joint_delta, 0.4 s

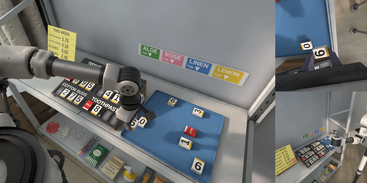R joints -75 101 95 137 93 77 26, 594 44 85, 12 3 -99, -99 0 -12, 45. Torso joints 575. Base. Camera 277 -149 567, 66 36 -66, 50 -87 2

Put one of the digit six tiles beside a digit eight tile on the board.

R318496512495557446678494 T501 B500500500
